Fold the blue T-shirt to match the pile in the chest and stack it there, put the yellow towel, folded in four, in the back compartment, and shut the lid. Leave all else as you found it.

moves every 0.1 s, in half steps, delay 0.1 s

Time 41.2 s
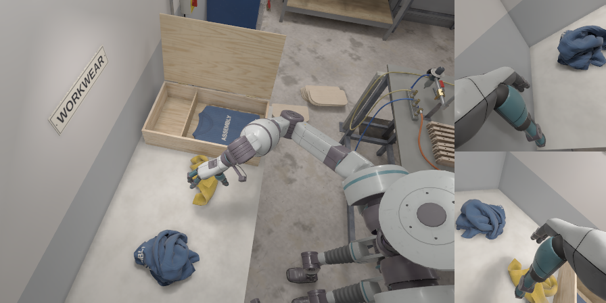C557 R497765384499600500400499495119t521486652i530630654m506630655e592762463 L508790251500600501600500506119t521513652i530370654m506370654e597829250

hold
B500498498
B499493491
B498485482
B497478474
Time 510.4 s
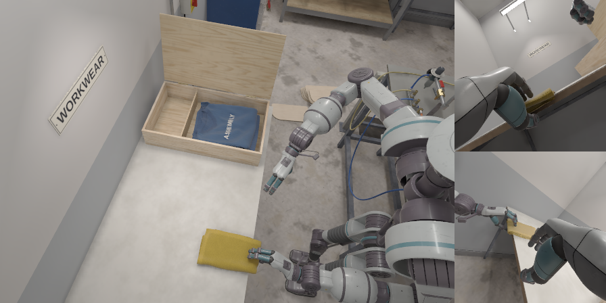C557 R573791396480595477439469427064t521516653i530600655m505601655e679731507 L549821322417550523548587487043t522474653i530410654m506410654e715796277

L497494501t500492500i500504500m500505500
L496494501t500496500i500505500m500506500
L496492501t500498500
L496492501t500496500i500506500m500505500
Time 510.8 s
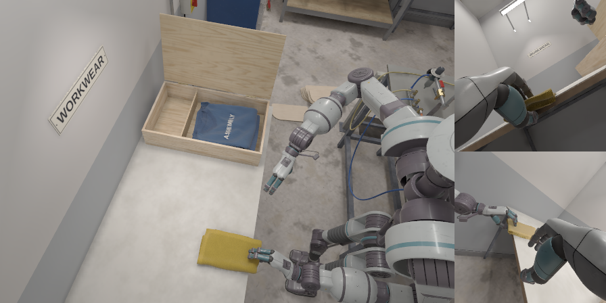C557 R573791396480595477439469427064t521516653i530600655m505601655e679731507 L549819322417550523548587487031t522468653i530417654m506417654e714796277

L496494501t500493500m500505500
L497494501t500490500i500505500m500505500
Lt499491500i500504500m500505500
L500498500t499497500i500504500m500505500
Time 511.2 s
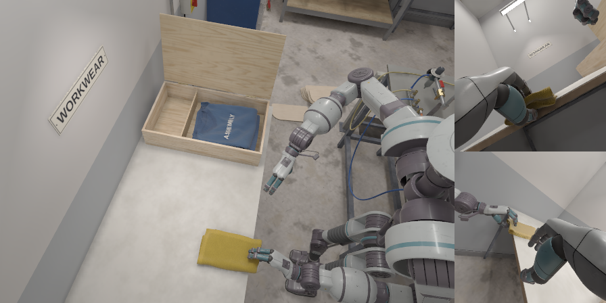C557 R573791396480595477439469427064t521516653i530600655m505601655e679731507 L548818323417550523548587487019t522461653i530421654m506422654e714796276

L498498499t500496500i500505500m500505500
L497496501t500495500i500505500m500506500
Li500506500m500506500
Lt500497499i500506499m500507499
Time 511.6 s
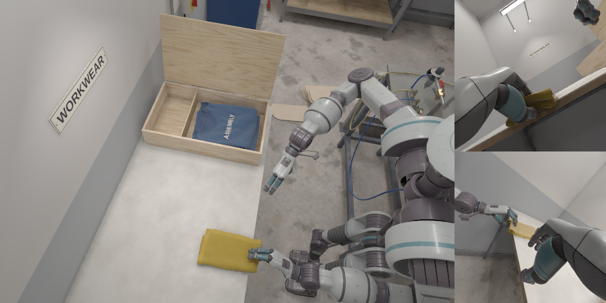C557 R573791396480595477439469427064t521516653i530600655m505601655e679731507 L548818323417550523548587487013t522459654i530426655m506427656e713796276

L500500500i500507500m500507499
Li500507500m500508499
Lt499496499i500508499m500507499
Li500510499m500503499
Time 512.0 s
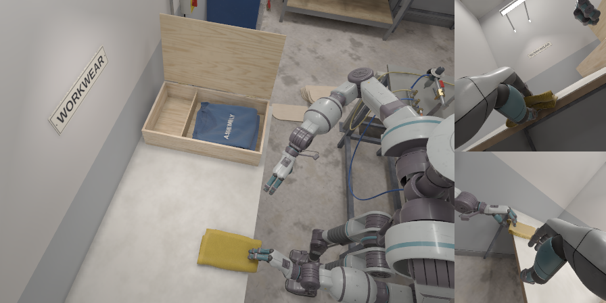C557 R573791396480595477439469427064t521516653i530600655m505601655e679731507 L548817323416550523548587487011t522462654i530430656m506432656e713796276

Lt500486497i500509497m501506497
Lt502472491i499517493m501510495
Lt504460485i498524489m501514493
Lt504460483i498526488m501515492
hold
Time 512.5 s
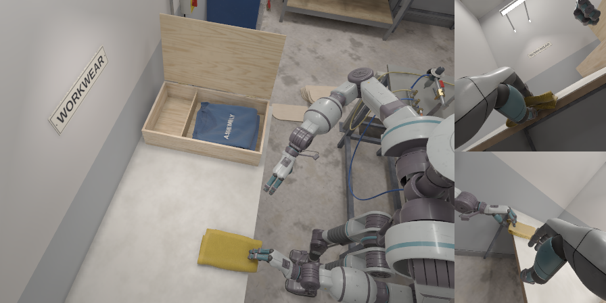C557 R573791396480595477439469427064t521516653i530600655m505601655e679731507 L548817323416550523548587487007t523460654i532434655m506432656e713796276

L500500500m501515492
L500492500499502497500
L500480500t503461484
L497472501499500496500i497526488m501516492
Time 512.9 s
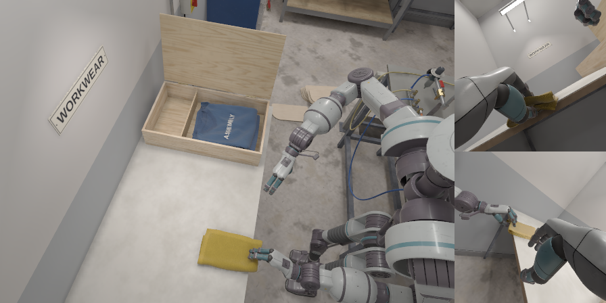C557 R573791396480595476439469427064t521516653i530600655m505601655e679731507 L547816323417551524549586486006t523459654i532433656m506433656e713796274

L493468502498500495500
L486468504498500495500
L481464506498500493500
L475462506496502492500
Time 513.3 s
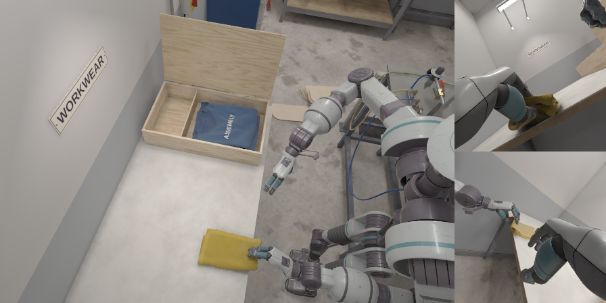C557 R573791396480595477439469427064t521516653i530600655m505601655e679731507 L545809323420555523553584485006t522460654i529433655m508433656e710797271

L471460505497502490500
L468462506497502490500
L468460508499502491500
L466464507498502493500
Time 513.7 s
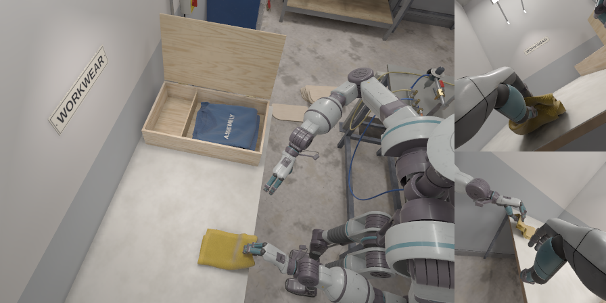C557 R573791396480595477439469427064t521516653i530600655m505601655e679731507 L539802324423560523558580483006t522460654i529434655m508434655e703799265

L464464507498502495500
L463468508498502495500i499526488
L461468508498504493500
L461468508498504493500
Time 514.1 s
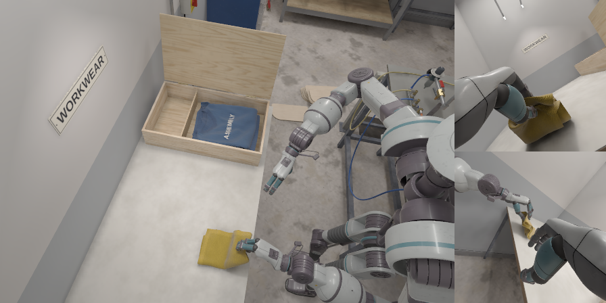C557 R573791396480595477439469427064t521516653i530600655m505601655e679731507 L531794326427565523561576480006t523460654i530434655m508434655e686804257

L461468508498504495500
L475478506
L489490502499500497500
hold
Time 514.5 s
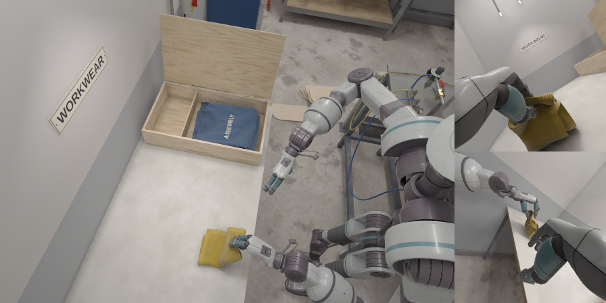C557 R573791396480595477439469427064t521516653i530600655m505601655e679731507 L525789328430567524563574478006t523460654i530434655m508434655e675805254

L502498501
hold
hold
hold
hold
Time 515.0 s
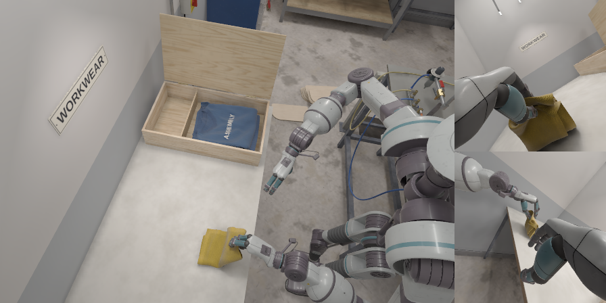C557 R573791396480595477439469427064t521516653i530600655m505601655e679731507 L525789328430567523564574479006t523460654i530434655m508434655e675805254

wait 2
R504508506499504502500 L478478507499502497500
R507518511497506503500 L455456514498504495500
R508522513495506502500 L443444518498504495500
R508522513495508502500 L445448519498504493500
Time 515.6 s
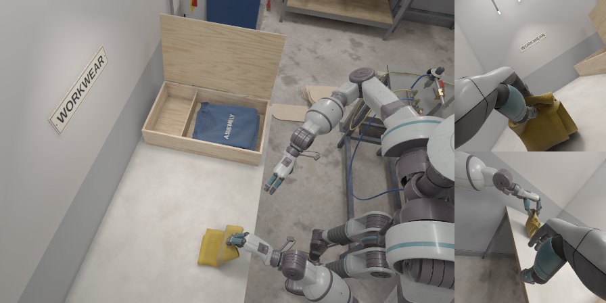C557 R574793397478594476437467429064t521516653i530600655m505601655e682730507 L519783330431569524565573477006t523460654i530434655m508434655e661806252

R510520514497508503500 L447448518496504492500
R512520515497508503500 L447446518496502492500
R510520514497508503500 L449446518498502493500
R510522514497506503500 L449448520498504495500t503459483
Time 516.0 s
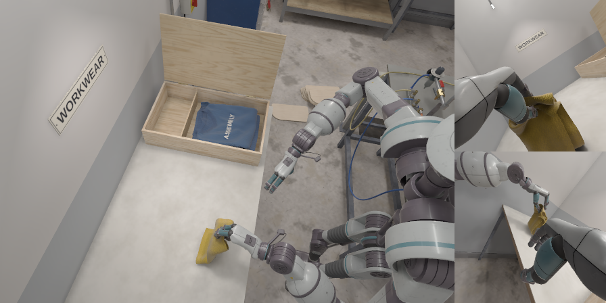C557 R576798400474593475434464434064t521516653i530600655m505601655e687730507 L508772334436573524568569474006t523461654i530435655m508434655e638806253

R507522515497506503500 L452450522497504497500
R509522516497508503500 L454452524499504497500
R512524515497508503500 L457454527499504497500
R512524515497508503500 L459454528499506497500
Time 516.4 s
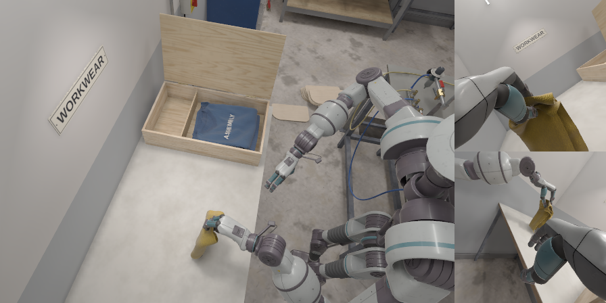C557 R578802403471592474432461439064t521516653i530600655m505601655e692730506 L497761339439575525569566471006t523461654i530435655m508435655e619802255

R511524517499508504500 L459456528
R511524517499510504500 L459456528501504498500
R509524516497510503500 L459456528499506497500
R509522516497508503500 L459456528499506497500
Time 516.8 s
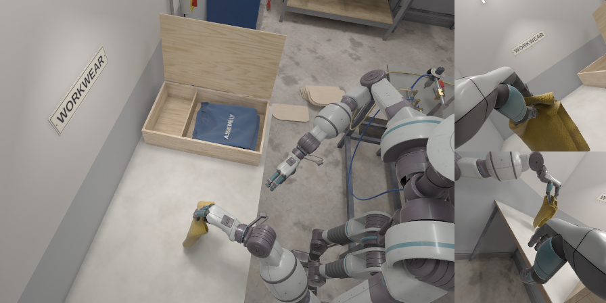C557 R580808406467591474429458444064t521516653i530600655m505601655e699733504 L489752345441576527569565468005t523461654i530435655m508435655e603797260

R507522515499506504500 L460456529500506500500
R506524513499506504500 L462456529502506501500
R506524513499506504500 L463456527501506503500
R506524513497506503500 L465456528501508503500
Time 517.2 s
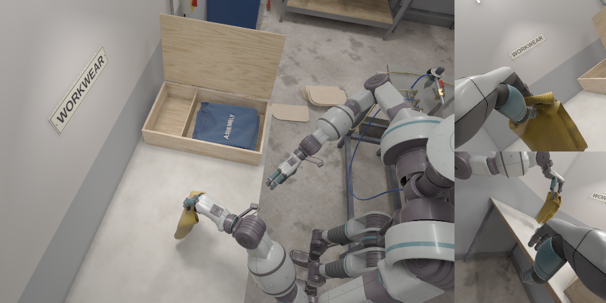C557 R581812409463589474427455448064t521516653i530600655m505601655e705737502 L480742352442576530568565465005t523461654i530435655m508435655e590791264

R506524515497506503500 L464456530501508503500
R506524513499506504500 L464454530502508501500
R506524513499506504500 L462456529502508501500
R506524515499506504500 L463456527501508503500
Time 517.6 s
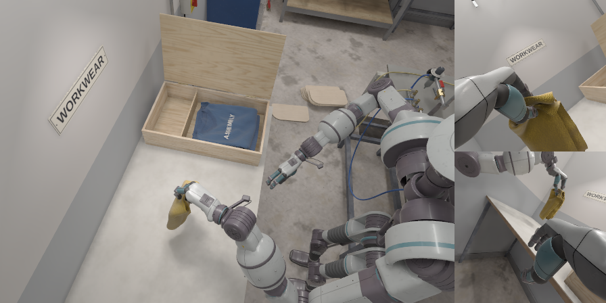C557 R582818412460588474426452452064t521516653i530600655m505601655e711742498 L473733359443575534565566462005t523461654i530435655m508435655e579784268

R506522515499506504500 L465456528501508503500
R506522513499506504500 L467460527501506503500
R504514508 L480474516
L492490506
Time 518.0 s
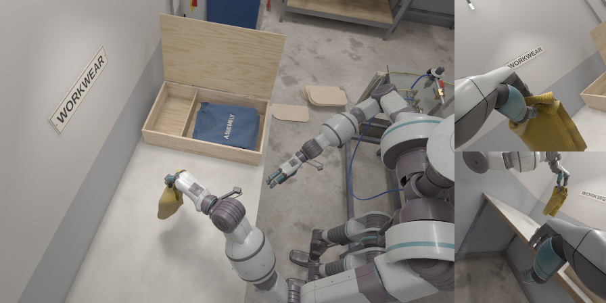C557 R583822415457586474426450456064t521516653i530600655m505601655e716745495 L465724365444574537562567459005t523461654i530435655m508435655e571778272

hold
R501500498
hold
L502500501
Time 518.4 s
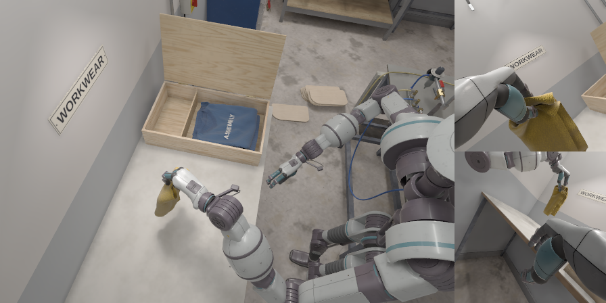C557 R583822415457586474426450456064t521516653i530600655m505601655e716746495 L465723365444574537562567459005t523461654i530435655m508435655e571778272

hold
L502500501500502500500
hold
L500500500
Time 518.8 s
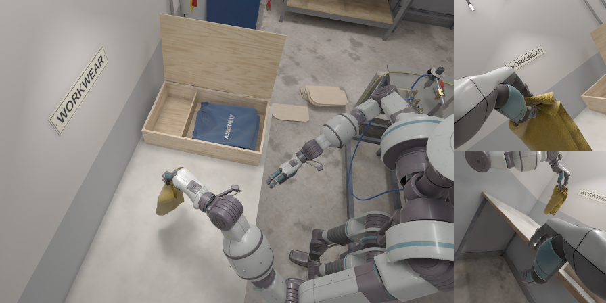C557 R583822415457586474426450456064t521516653i530600655m505601655e716746495 L465723365444574537562567459005t524461654i530435655m508435655e571778272

hold
hold
hold
hold
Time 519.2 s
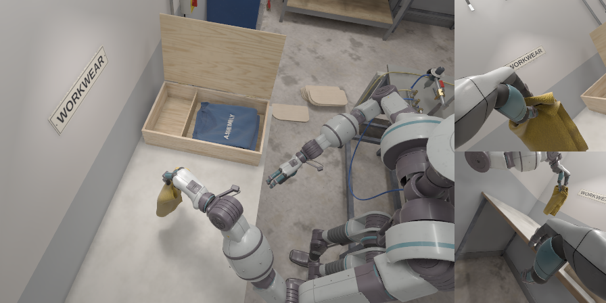C557 R583822415457586474426450456064t521516653i530600655m505601655e716746495 L465724365444574537562567459005t524461654i530435655m508435655e571778272

hold
hold
hold
hold
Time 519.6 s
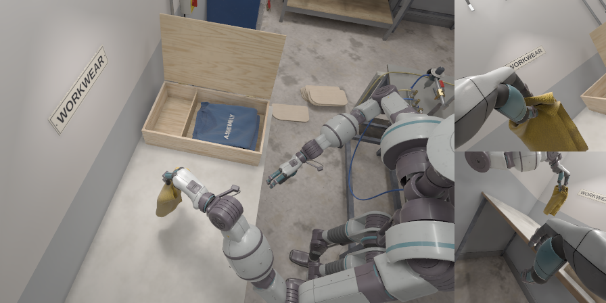C557 R583822415457586474426450456064t521516653i530600655m505601655e716746495 L465724365444574537562567459005t523461654i530435655m508435655e571778272

hold
hold
hold
hold
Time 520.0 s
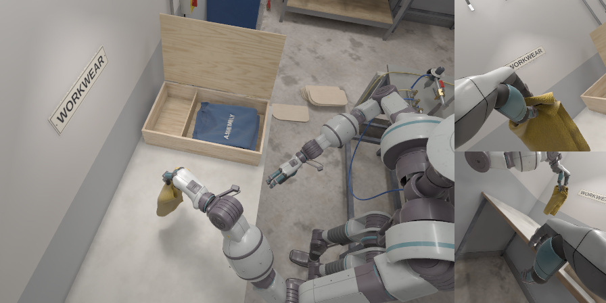C557 R583822415457586474426450456064t521516653i530600655m505601655e716746495 L465724365444574537562567459005t524461654i530435655m508435655e571778272

hold
hold
hold
hold
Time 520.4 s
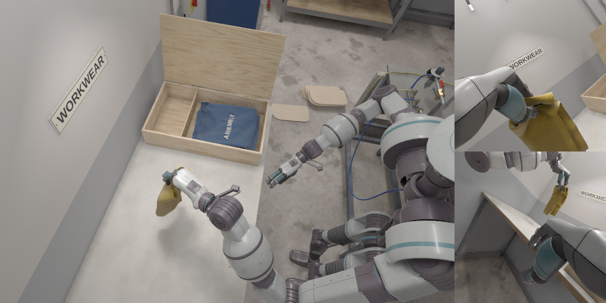C557 R583822415457586474426450456064t521516653i530600655m505601655e716746495 L465724365444574537562567459005t524461654i530435655m508435655e571778272

hold
hold
hold
hold
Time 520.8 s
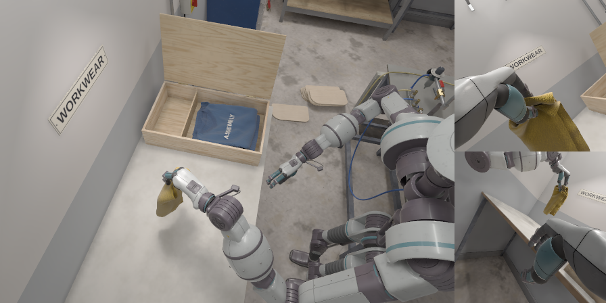C557 R583822415457586474426450456064t521516653i530600655m505601655e716746495 L465724365444574537562567459005t523461654i530435655m508435655e571778272

hold
hold
hold
hold
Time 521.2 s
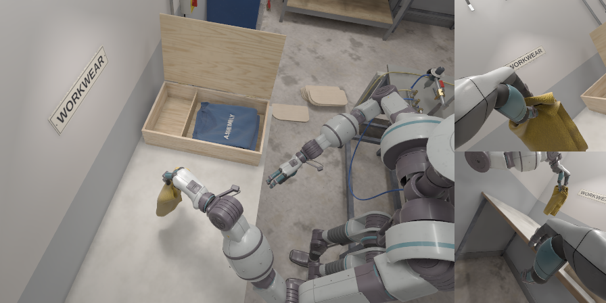C557 R583822415457586474426450456064t521516653i530600655m505601655e716746495 L465724365444574537562567459005t523461654i530435655m508435655e571778272

hold
hold
hold
hold
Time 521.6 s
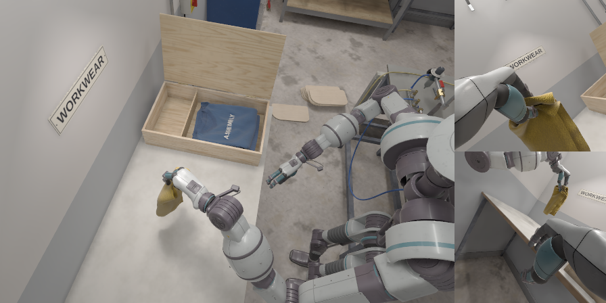C557 R583822415457586474426450456064t521516653i530600655m505601655e716746495 L465724365444574537562567459005t524461654i530435655m508435655e571778272

hold
hold
hold
hold
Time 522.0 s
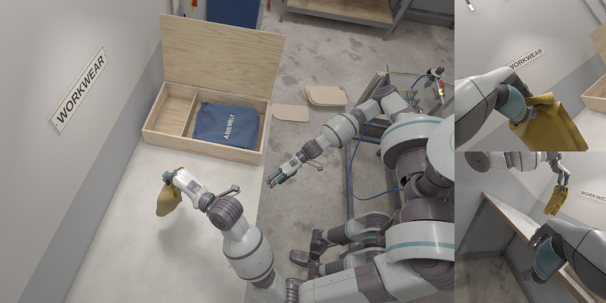C557 R583822415457586474426450456064t521516653i530600655m505601655e716746495 L465724365444574537562567459005t523461654i530435655m508435655e571778272

R506536513501504498500
R510574525502506494500 L497498501500502500500
R515592531502508494500 L497496501500504500500
R513586530504508495500 L497494501499504502500
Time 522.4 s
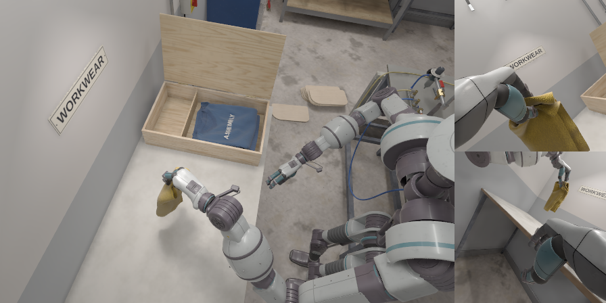C557 R585833419458588476423452458064t521516653i530600655m505601655e717750492 L465724365445574538561567458005t524461654i530435655m508435655e571777272

R515588529504508495500 L499496502499504502500
R514588528504508495500 L499496502
R513588530502508494500 L497496501502504501500
R513588530502508494500 L497496503502504501500
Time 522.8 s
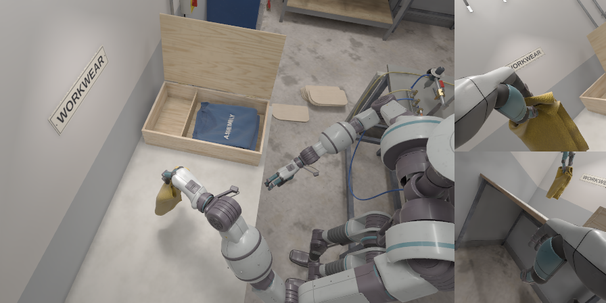C557 R588852425460589480419455461064t521516653i530600655m505601655e719758487 L465722366445574539560568457005t524461654i530435655m508435655e570776271

R514588526504508495500 L497496503500504500500
R516588522505508493500 L499496502500504500500
R515588518505508493500 L500498500502504501500
R516590514505508493500 L497498501502504501500
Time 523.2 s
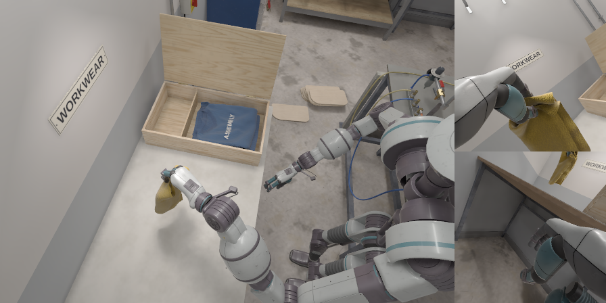C557 R591871431463591484415460465064t521516653i530600655m505601655e718766480 L464722366446573541558568456005t524461654i530435655m508435655e569776270

R518592508503508492500 L497498501499504502500
R517590506503508492500 L497496501499504502500
R518592504503508491500 L499496502500504500500
R518592504503508491500 L499496502500504500500
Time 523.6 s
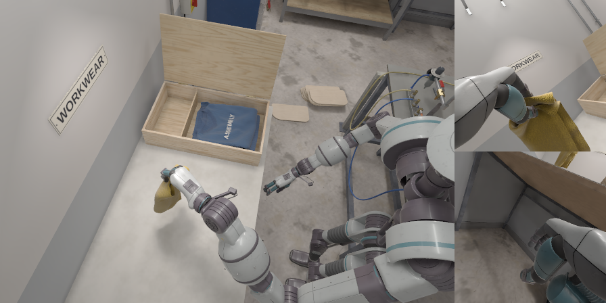C557 R595891433467593487412465469064t521516653i530600655m505601655e716776472 L464721367446573543557569454005t524460654i530434655m508435655e568774269

R517590506503510492500 L498496499502504501500
R520590505505510493500 L498496499502506501500
R520592505505508491500
R517592506503508491500 L499496502499504502500
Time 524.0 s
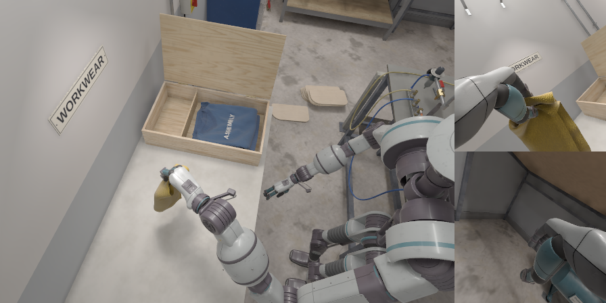C557 R599911434472595491408470475064t521516653i530600655m505601655e713786462 L463720367448572545555569453005t524460654i530434655m508435655e568773268

R517592506503508491500 L497498503500504500500
R520592505503508491500 L497498503500504500500
R516590503505508493500 L499496502502504501500
R516584503505508493500 L500496500502504501500
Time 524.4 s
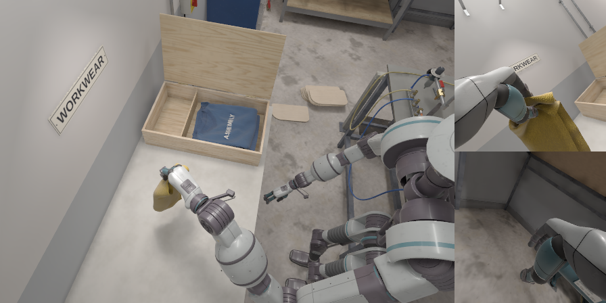C557 R602930436477597494405476480064t521516653i530600655m505601655e705795452 L463720368449572546553569451005t524460654i530434655m508435655e567772267

R510552501 L500498500500504500500
R504518501501502496500
L500500500
hold
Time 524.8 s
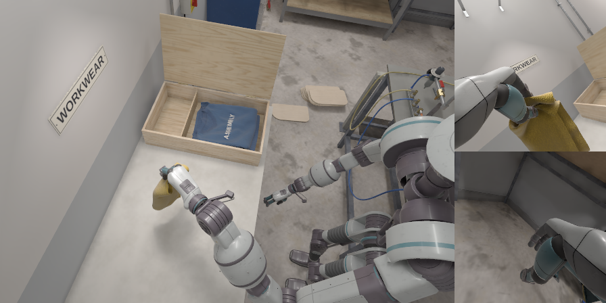C557 R604940436480598496404479482064t521516653i530600655m505601655e701798448 L463719368449572547552569450005t524460654i530434655m508435655e566772267

hold
hold
hold
R497500501 L498498499
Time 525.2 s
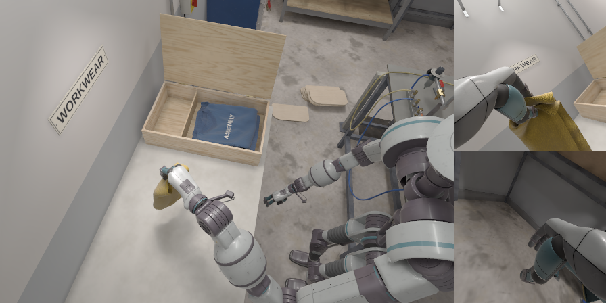C557 R604940436480598496404480482064t521516653i530600655m505601655e701798448 L463720368450572547552569450005t524460654i530434655m508435655e567772266

hold
hold
hold
hold
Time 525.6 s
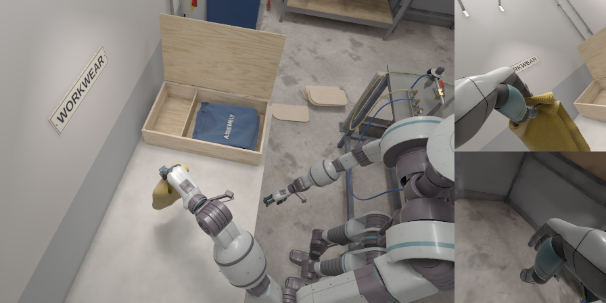C557 R604940436480598496404480482064t521516653i530600655m505601655e701798448 L463719368450572547552569450005t524460654i530434655m508435655e566772266

hold
hold
B503499497
B512498487
